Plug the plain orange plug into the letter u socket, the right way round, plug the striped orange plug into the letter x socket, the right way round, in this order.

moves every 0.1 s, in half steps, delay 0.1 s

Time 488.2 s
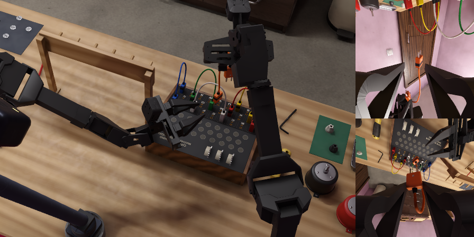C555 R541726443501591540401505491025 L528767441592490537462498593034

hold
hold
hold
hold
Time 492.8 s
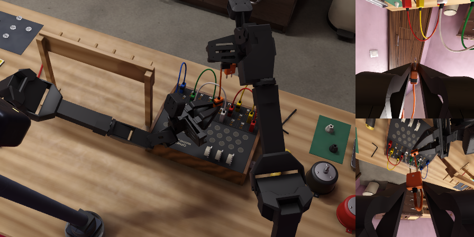C555 R543731450491590542402501478025 L540770447585499553448516584011

R529574588508466518500 L499476516467492501500
R528582590510464519500 L499482516465492503500
R527586594514464521500 L498482518463492502500
R529588596516466522500 L498486520463492502500
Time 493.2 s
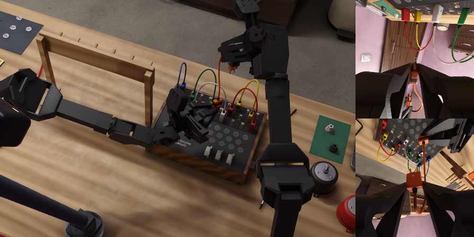C555 R547745464475587541409494458025 L539775448582514555443527578011

R531588594518468522500 L498488520463492502500
R532584591522470523500 L498488520463492502500
R531570586526472522500 L498486518465494503500
R530560580528474522500 L501486516467494501500
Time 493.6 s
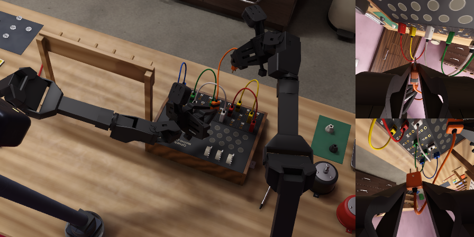C555 R551763478457581541420488441025 L539781450578531554438537569011

R528552573528476520500 L503482515469494500500
R525548565526480520500 L505480513472494498500
R518544549521482517500 L504480509476496497500
R510542533514482513500 L505482507482496498500
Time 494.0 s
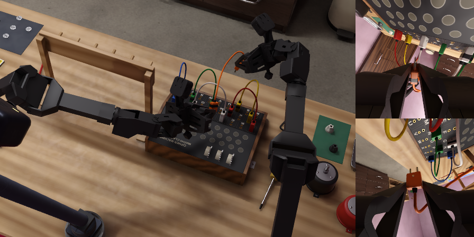C555 R555776488444571542430487430025 L538784452575541551434545560011

R503532513505484507500 L505480505488498498500
R498524498497484504500 L507474506
R498512491496486501500
R500502490496488499500
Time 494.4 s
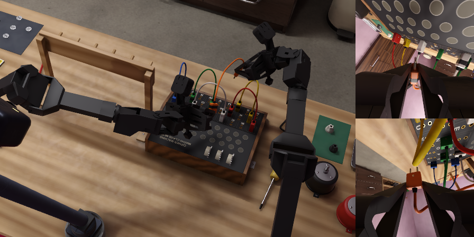C555 R555785489438571535437482424025 L538785452574545550433547557011

R501490494
hold
hold
R505474505
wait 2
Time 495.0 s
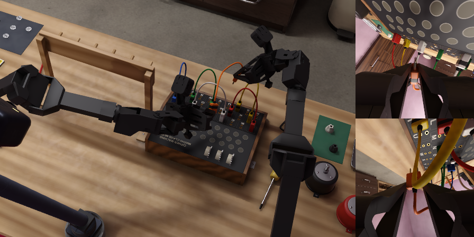C555 R554788487437572531440480423025 L538785452574545549433547557011

R495496493501494496500
R488516481494490491500
R483532472488486489500
R480538467486484489500
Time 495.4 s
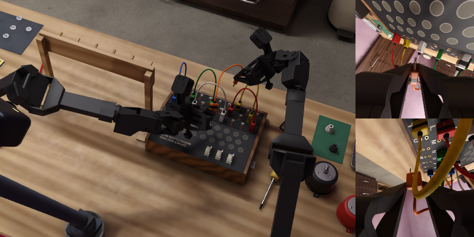C555 R555791485439575526441479422025 L538785452574545549433547557011

R480534469488484491500
R483528472489486496500
R487522475490490498500
R488518477492492498500
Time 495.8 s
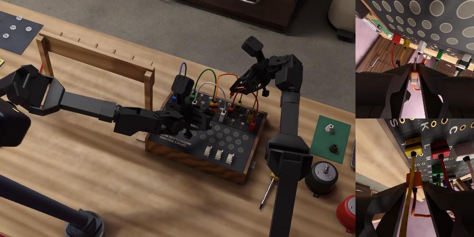C555 R553798480440579515446475420025 L538785452574545549433547557011

R488514481494492499500
R487504485496492499500
hold
hold
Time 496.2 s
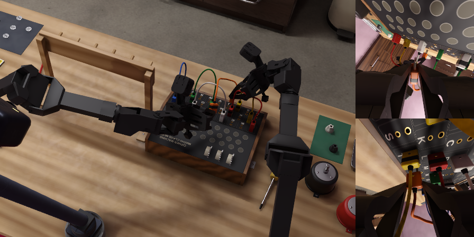C555 R553802478441580510448472420025 L538785452574545549433547557011

hold
R490490500
hold
R485490501
R481488504504496499500
R479488504
